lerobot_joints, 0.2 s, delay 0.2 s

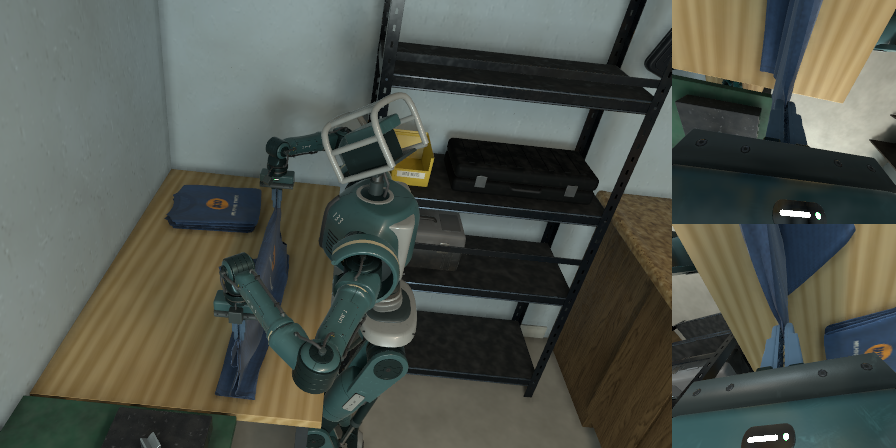R joints 81 79 -71 129 -83 100 -39, 327 -316 1029, -2 1 -100, 100 -2 -2, 4. L joints 83 77 -73 128 96 -99 -38, 337 305 1028, -1 0 -100, -100 1 1, 3. Torso joints 417. Base. Camera 148 1272 2025, -2 -83 -55, -99 -4 9
{"right_j1.pos": 81.0, "right_j2.pos": 79.4, "right_j3.pos": -70.7, "right_j4.pos": 128.9, "right_j5.pos": -83.3, "right_j6.pos": 99.7, "right_j7.pos": -39.1, "right_grip.pos": 4, "left_j1.pos": 83.4, "left_j2.pos": 76.5, "left_j3.pos": -73.4, "left_j4.pos": 128.2, "left_j5.pos": 95.7, "left_j6.pos": -99.4, "left_j7.pos": -38.5, "left_grip.pos": 3, "t1.pos": 417.3, "forward.pos": 0.0, "left.pos": 0.0, "turn_left.pos": 0.0}

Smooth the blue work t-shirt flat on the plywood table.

{"right_j1.pos": 77.4, "right_j2.pos": 72.7, "right_j3.pos": -73.7, "right_j4.pos": 119.3, "right_j5.pos": -87.9, "right_j6.pos": 98.0, "right_j7.pos": -42.7, "right_grip.pos": 1, "left_j1.pos": 82.8, "left_j2.pos": 70.0, "left_j3.pos": -79.8, "left_j4.pos": 118.5, "left_j5.pos": 91.9, "left_j6.pos": -96.6, "left_j7.pos": -41.7, "left_grip.pos": 1, "t1.pos": 416.4, "forward.pos": 0.1, "left.pos": 0.0, "turn_left.pos": 0.0}
